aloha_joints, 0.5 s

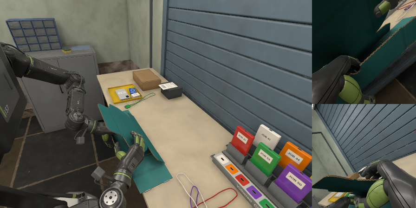R joints -6 12 5 102 107 -57 -20, 412 -106 126, 2 99 -13, 92 3 38, 52, tips 15 13 124, 21 80 125, 4 80 125, -12 80 122, -27 81 109. L joints 50 26 -101 116 -12 -83 95, 403 12 2, 33 -5 -94, -93 16 -33, 67, tips 15 -7 125, 21 -87 126, 4 -91 126, -12 -87 122, -27 -89 109. Torso joints 457. Base. Camera 319 -568 592, 36 76 -55, 91 -42 2
[0.880, 0.455, -1.769, 2.017, -0.208, -1.454, 1.655, 0.70, 0.015, -0.007, 0.125, 0.021, -0.087, 0.126, 0.004, -0.091, 0.126, -0.012, -0.087, 0.122, -0.027, -0.089, 0.109, -0.109, 0.209, 0.090, 1.776, 1.870, -0.993, -0.347, 0.54, 0.015, 0.013, 0.124, 0.021, 0.080, 0.125, 0.004, 0.080, 0.125, -0.012, 0.080, 0.122, -0.027, 0.081, 0.109, 0.457, 0.000, 0.000, 0.000]

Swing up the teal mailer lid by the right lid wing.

[0.879, 0.455, -1.769, 1.995, -0.156, -1.424, 1.646, 0.53, 0.015, -0.008, 0.125, 0.021, -0.086, 0.125, 0.006, -0.072, 0.124, -0.012, -0.086, 0.122, -0.027, -0.088, 0.109, -0.112, 0.203, 0.094, 1.766, 1.880, -1.003, -0.379, 0.54, 0.015, 0.013, 0.124, 0.021, 0.080, 0.125, 0.004, 0.080, 0.125, -0.012, 0.080, 0.122, -0.028, 0.083, 0.109, 0.457, 0.000, 0.000, 0.000]
